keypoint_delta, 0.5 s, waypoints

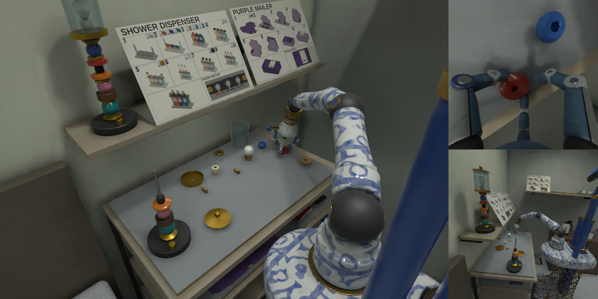R 230 706 1104, -15 97 20, 37 -13 92, 51, tips 0 -37 142, 24 14 139, -30 20 142. Base. Camera 734, -3 54 84, 100 5 0

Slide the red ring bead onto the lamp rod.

R480474475505498513494502486t500506497i500500499m505492497 B500500500
